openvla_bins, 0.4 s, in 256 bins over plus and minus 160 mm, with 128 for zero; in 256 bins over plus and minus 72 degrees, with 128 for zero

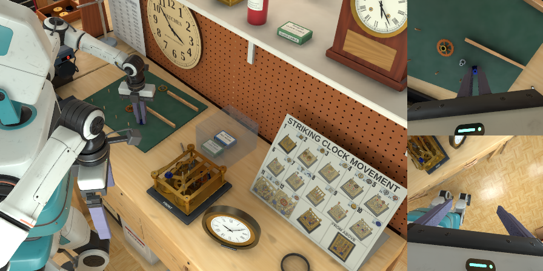R -212 155 969, 1 71 70, 10 70 -71, 128. L -244 -63 1743, 1 71 70, 99 11 -13, 13. Base. Camera 1199, -1 -71 -70

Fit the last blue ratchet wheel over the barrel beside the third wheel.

128 128 128 128 128 128 255 130 113 106 128 128 128 12 128 128 128
